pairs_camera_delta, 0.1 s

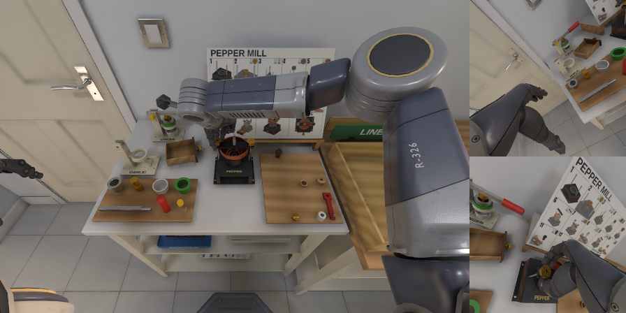R -54 -51 607, 0 67 74, 31 -70 64, 28, tips 15 23 124, 25 67 125, 6 67 125, -10 42 57, -22 41 52. L -477 87 430, 0 66 75, 0 75 -66, 96, tips 15 12 123, 21 -106 124, 4 -106 125, -13 -107 122, -28 -104 102. Base. Head 0 49. Camera 579, 0 -66 -75

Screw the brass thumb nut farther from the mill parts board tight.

R: position x=-1 y=+0 z=+0 rotation rx=+0.0 ry=-16.8 rz=-18.5 grip=-1 thumb thumb_x=+0 thumb_y=+2 thumb_z=+0 index index_x=-1 index_y=+1 index_z=+0 middle middle_x=+0 middle_y=+2 middle_z=+1 ring ring_x=+0 ring_y=-1 ring_z=+4 little little_x=+1 little_y=-3 little_z=+4 | L: position x=+0 y=+0 z=+0 rotation rx=+0.0 ry=-0.1 rz=+0.1 | base forward=+0 left=+0 turn_left=+0.0 | head pan=+0.2 tilt=+0.0
